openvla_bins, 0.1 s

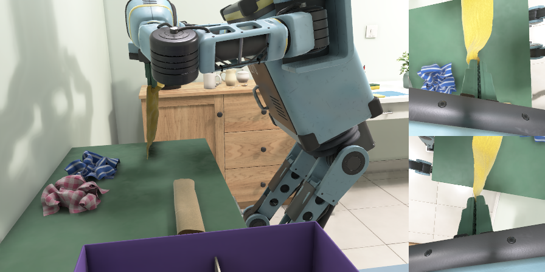R -164 -232 1220, 7 100 -1, -86 6 -50, 2. L -154 -159 1046, -1 85 52, 96 15 -22, 2. Base. Camera 1153, -4 -96 -28

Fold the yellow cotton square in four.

136 127 124 127 129 128 6 135 123 118 131 127 128 4 128 128 128
